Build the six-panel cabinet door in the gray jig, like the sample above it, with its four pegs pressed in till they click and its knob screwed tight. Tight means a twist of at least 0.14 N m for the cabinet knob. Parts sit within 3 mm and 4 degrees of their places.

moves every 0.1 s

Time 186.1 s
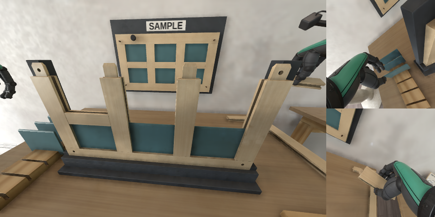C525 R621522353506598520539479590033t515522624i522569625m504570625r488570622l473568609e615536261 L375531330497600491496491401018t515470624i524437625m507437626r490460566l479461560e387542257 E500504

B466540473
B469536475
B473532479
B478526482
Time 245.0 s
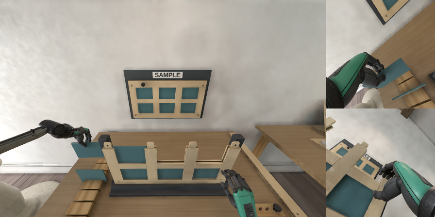C529 R570635321488526596491404525051t515513625i521580625m504580625r487580622l473582609e588603199 L393622364498600498498498400002t515464624i524446625m507447625r490458556l478458551e379557259 E500528

L541469515500502499500
L545474515500502499500
L547478516501502498500
L547479516502502498500
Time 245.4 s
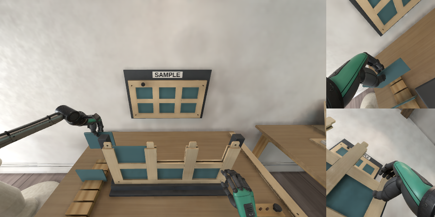C529 R570634321488526596491404525051t515513625i521580625m504580625r487580622l473582609e588603199 L409611370499600498496498400002t515464624i524446625m507447625r490457555l478458551e383557267 E500528

L548480514502502498500
L548480513
L547479513501501499500e518496524
L546474511
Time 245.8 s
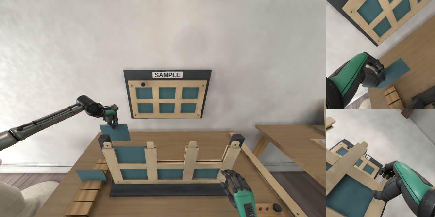C529 R570634321488526596491404525051t515513625i521580625m504580625r487580622l473582609e588603199 L433601377502600501493501400002t515464624i524446625m507447625r490457555l478458551e390557277 E500528

L543472507501499501500
L530477501500498502500
L515482497499498502500
L504490497
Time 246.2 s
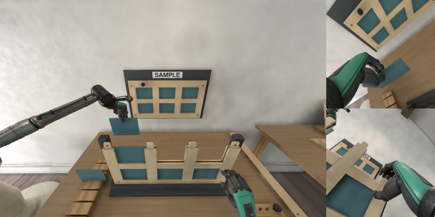C529 R570635321488526596491404525051t515513625i521580625m504580625r487580622l473582609e587603199 L446592378500600500496500400002t515464624i524446625m507447625r490457555l478458551e396554283 E500528

hold
hold
hold
hold
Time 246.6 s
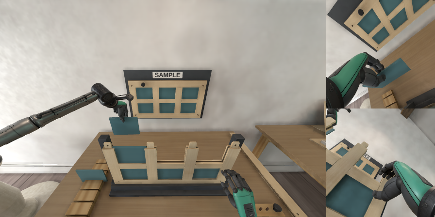C529 R570635321488526596491404525051t515513625i521580625m504580625r487580622l473582609e588603199 L446591378500600500496500400002t515464624i524446625m507447625r490457555l478458551e396554283 E500528

B496495500
L500499499 B490487501
B484480501
B480474501
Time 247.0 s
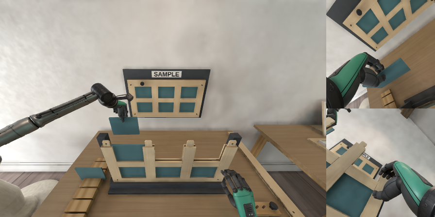C529 R570635320488526596491404525051t515513625i521580625m504580625r487580622l473582609e589603198 L446592377500600500496500400002t515464624i524446625m507447625r490457555l478458551e397554282 E500528

B477469502
B476468502
B477470502
B480475502
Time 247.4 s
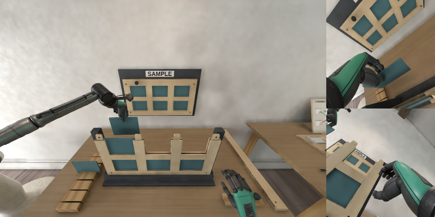C529 R570635321488526596492403525051t515513625i521580625m504580625r487580622l473582609e587603199 L446591378499600500496500400002t515464624i524446625m507447626r490457555l478458551e395554284 E500528

B485481501
B492489500
hold
hold
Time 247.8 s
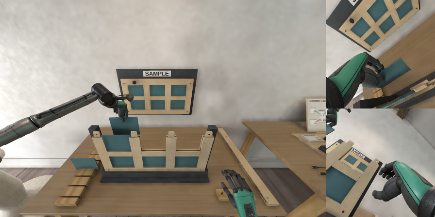C529 R570635321488526596492403525051t515513625i521580625m504580625r487580622l473582609e587603200 L446590378499600501496501400002t515464624i524446625m507447626r490457555l478458551e395554284 E500528

hold
hold
hold
hold
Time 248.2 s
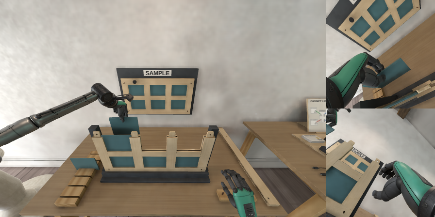C529 R570635321488526596491404525051t515513625i521580625m504580625r487580622l473582609e588603199 L446591378500600500496500400002t515464624i524446625m507447626r490457555l478458551e396554283 E500528

Lt500491497
hold
hold
hold
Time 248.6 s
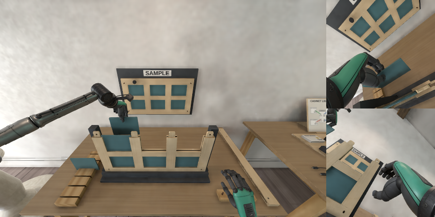C529 R570635321488526596491404525051t515513625i521580625m504580625r487580622l473582609e588603198 L446591378500600500496500400002t515463624i524446625m507446626r490457555l478458551e396554283 E500528

L508491500500500499500
L518482501501500499500
L526472503501500498500
L530466503501501497500
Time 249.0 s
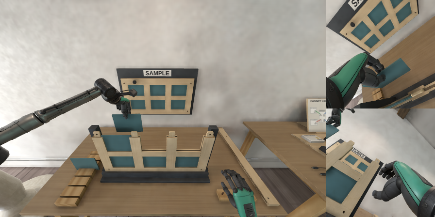C529 R570635321488526596491404525051t515513625i521580625m504580625r487580622l473582609e588603199 L453584378502600501496501400002t515463624i524446625m507446626r490457555l478458551e399552287 E500528

L530462501500503498500
L528461497500504498500
L529465490500503499500
L532472481499502500500e512486508
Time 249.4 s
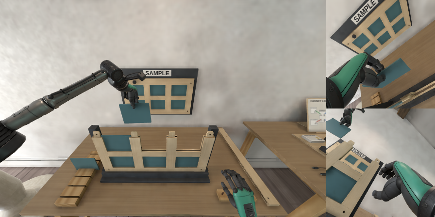C529 R570635321488526596491404525051t515513625i521580625m504580625r487580622l473582609e588603199 L466568377504600501491502400002t515463624i524446625m507446626r490457555l478458551e406547292 E500528

L535480475499500501500e510486506
L536488471499498502500
L535494470499497502500
L532497473500497502500
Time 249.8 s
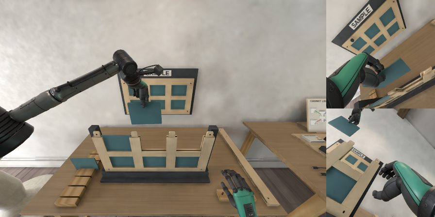C529 R570635321488526596491404525051t515513625i521580625m504580625r487580622l473582609e588603199 L481562365502600500494501400002t515463624i524446625m507446626r490457555l478458551e411542294 E500528

L524505480500498502500
L515512487499498501500
L507513494
L502509498
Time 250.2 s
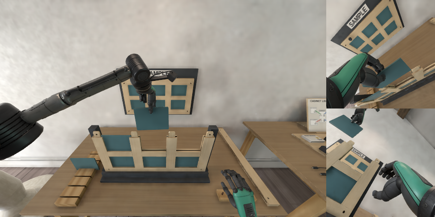C529 R570635321488526596491404525051t515513625i521580625m504580625r487580622l473582609e588603199 L488566359500600500497500400002t515463624i524446625m507446626r490457555l478458551e414543296 E500528

L500505500
hold
hold
hold
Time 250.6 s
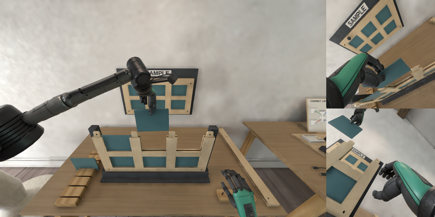C529 R570635321488526596491404525051t515513625i521580625m504580625r487580622l473582609e588603199 L488567358501600500496500400002t515463624i524446625m507446626r490457555l478458551e414544296 E500528

L501503500502501502500
L501508500503502504500
L501515500
L501519500501500501500
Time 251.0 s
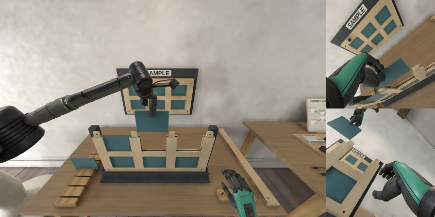C529 R570635321488526596491404525051t515513625i521580625m504580625r487580622l473582609e588603199 L488571359497600503495502400002t515463624i524446625m507446626r490457555l478458551e414545296 E500528

L500518499
L499514500
L500511500
L500509500
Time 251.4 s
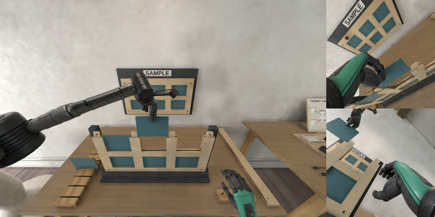C529 R570635321488526596491404525051t515513625i521580625m504580625r487580622l473582609e588603199 L489578359497600503495503400002t515463624i524446625m507446626r490457555l478458551e413548296 E500528

L500506500
L500504500
hold
hold
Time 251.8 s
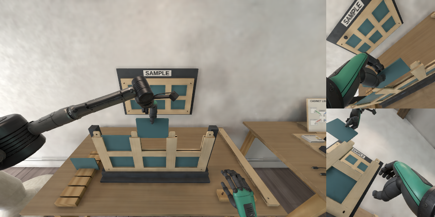C529 R570635321488526596491404525051t515513625i521580625m504580625r487580622l473582609e588603199 L489580359497600503495503400002t515463624i524446625m507446626r490457555l478458551e413549295 E500528

hold
L500509499e498501499
L500519499e497505498
L500529500e496511497
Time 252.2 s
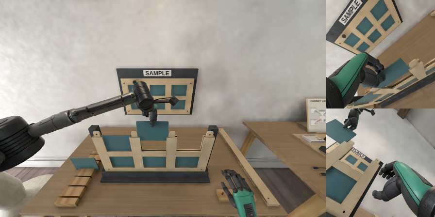C529 R570635321488526596491404525051t515513625i521580625m504580625r487580622l473582609e588603199 L489586359497600503495503400002t515463624i524446625m507446626r490457555l478458551e412551295 E500528

L500535500e497515497
L500536499e498516497
L501531500501500499500e498513497
L500523500
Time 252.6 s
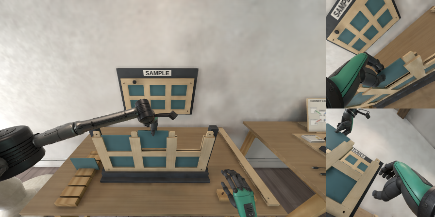C529 R570634321488526596491404525051t515513625i521580625m504580625r487580622l473582609e588603198 L489600358497600504495503400002t515463624i524446625m507446626r490457555l478458551e411556294 E500528

L500516499
L500512499
L500511500
L500507500
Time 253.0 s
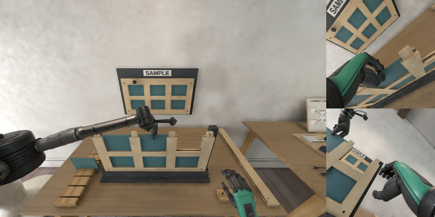C529 R570634321488526596491404525051t515513625i521580625m504580625r487580622l473582609e588603199 L489606358498600504495503400002t515463624i524446625m507446626r490457555l478458551e411559293 E500528

L500503500
L500501500
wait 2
Lt500496499i500502499m500502499
Lt500501500i500501500m500501500
Li500499500m500499500
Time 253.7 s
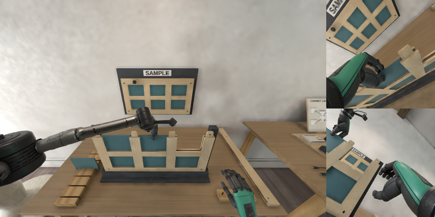C529 R570634321488526596491404525051t515513625i521580625m504580625r487580622l473582609e588603199 L489606358498600504495504400004t515465624i524445625m507446626r490457555l478458551e411560293 E500528

Lt500501500i500498500m500498500
Lt500501500i500497500m500497500
Lt500503500i500497500m500497500
Lt500505500i500494500m500492500r500502504l500501503
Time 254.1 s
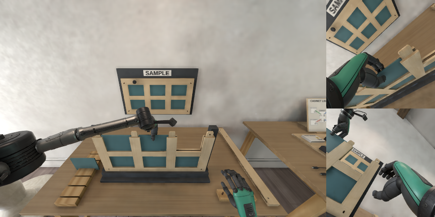C529 R570634321488526596491404525051t515513625i521580625m504580625r487580622l473582609e588603199 L489606358498600504495504400010t515467624i524442625m507443626r490457556l478458551e411560293 E500528

L500500500t500503500m500494500
Lr500502507l501502506
Lr500500504l500501504
L500495500r500500504l500500503
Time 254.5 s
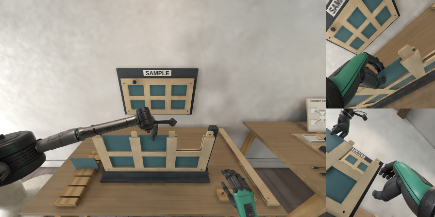C529 R570634321488526596491404525051t515513625i521580625m504580625r487580622l473582609e588603199 L489606358498600504495504400017t515469624i524438625m507437626r490459562l478460557e411560293 E500528

L500487500l500500502
L497478501t500504500i500495500m499495499r500500502
L492471502500499500500r500500502
L483466505499499499500t500504500l500500501
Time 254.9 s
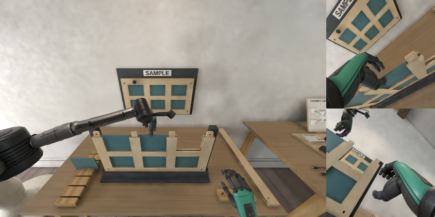C529 R570634321488526596491404525051t515513625i521580625m504580625r487580622l473582609e588603199 L486596359498600504496504400024t515473624i524433625m506433625r490459565l478460558e410557293 E500528

L473463509498499499500r500501501e485481494
L465464511498498499500r500501501
L462465511499498498500l501501501
L460469508499499498500
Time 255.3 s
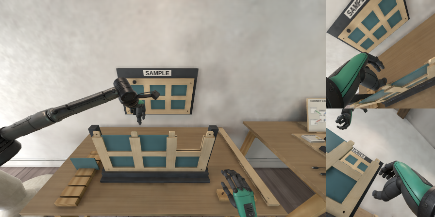C529 R570634321488526596491404525051t515513625i521580625m504580625r487580622l473582609e588603199 L471581364500600502498502400026t515474624i524433625m506432625r490460566l479461560e403550290 E500528

L456473504
L452480501499500500500
L450486498
L449491495499500501500e475495474
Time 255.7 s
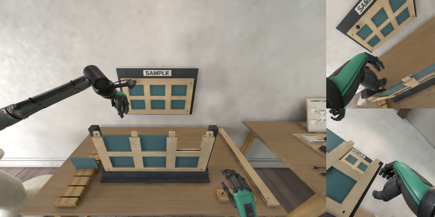C529 R570634321488526596491404525051t515513625i521580625m504580625r487580622l473582609e588603199 L450573364500600501498501400026t515474624i524433625m506432625r490460566l479461560e393547281 E500528

L449494493499501501500
L449497492499501501500
L449501491499501501500
L449502490499501502500
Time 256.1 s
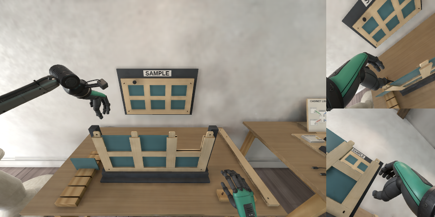C529 R570635321488526596491404525051t515513625i521580625m504580625r487580622l473582609e588603199 L428572360499600499496499400026t515474624i524433625m506432625r490460566l479461560e383547269 E500528

L449504490
L450509490499501501500
L451512492500501501500
L452518494500501501500
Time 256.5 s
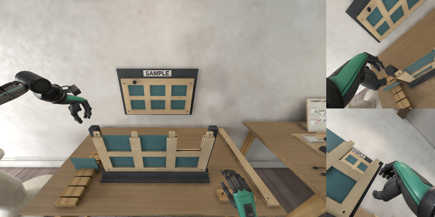C529 R570635321488526596491404525051t515513625i521580625m504580625r487580622l473582609e588603199 L406577357497600499495499400026t515474624i524433625m506432625r490460566l479461560e377547257 E500528

L454523495
L458529497
L462534500500500501500
L467539502
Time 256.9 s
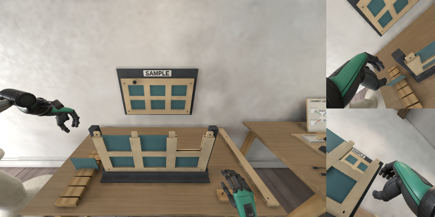C529 R570635321488526596491404525051t515513625i521580625m504580625r487580622l473582609e588603199 L388590356496600498494498400026t515474624i524433625m506432625r490460566l479461560e375548249 E500528

L472543504
L477546506501500499500
L482548508501499499500
L486549509e504508512
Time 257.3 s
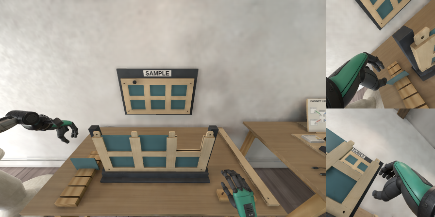C529 R570635321488526596491404525051t515513625i521580625m504580625r487580622l473582609e588603199 L378611358498600498495498400026t515474624i524433625m506432625r490460566l479461560e375552251 E500528

L489550510501499500500e506511515
L490549511501499499500e508516517
L490550510
L490547510501499499500
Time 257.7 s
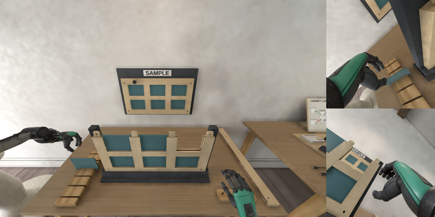C529 R570634321488526596491404525051t515513625i521580625m504580625r487580622l473582609e588603199 L373632362499600499496499400026t515474624i524433625m506432625r490460566l479461560e379558258 E500528

L491543508
L494540507
L496537505
L498530503501499500500
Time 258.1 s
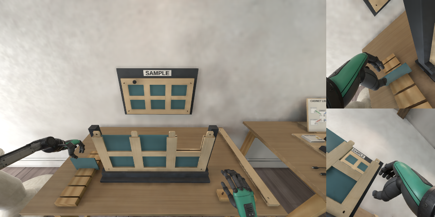C529 R570634321488526596491404525051t515513625i521580625m504580625r487580622l473582609e588603198 L371648365500600499496499400026t515474624i524433625m506432625r490460566l479461560e385567265 E500528

L500520502
L501510501
hold
L500500500
hold
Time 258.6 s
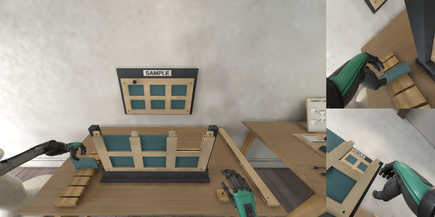C529 R570634321488526596491404525051t515513625i521580625m504580625r487580622l473582609e588603199 L371654365500600500497500400026t515474624i524433625m506432625r490460566l479461560e388571267 E500528

hold
L502508502500501500500
L504516503499502500500t500498500i500502500m500502500
L503520502t500495500i500505500m500504500
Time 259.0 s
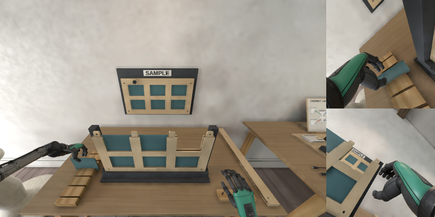C529 R570634321488526596491404525051t515513625i521580625m504580625r487580622l473582609e588603199 L371657366500600499496499400026t515473624i524433625m506433625r490460566l479461560e390573270 E500528

L501518501
L500511500t500496500i500505500m500504500
Lt500496500i500505500m500504500
L500500499i500505500m500504500
